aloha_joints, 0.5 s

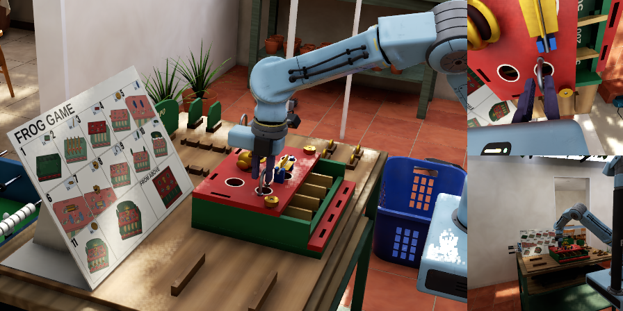R joints -69 43 -58 98 -121 -73 109, 499 269 131, 0 -3 -100, -100 0 0, 16. Torso joints 532. Camera 147 1438 730, 31 -85 -42, -93 -36 5
[-1.198, 0.751, -1.006, 1.709, -2.108, -1.279, 1.907, 0.22, 0.532]

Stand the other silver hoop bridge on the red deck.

[-1.210, 0.727, -1.021, 1.689, -2.122, -1.321, 1.945, 0.22, 0.532]
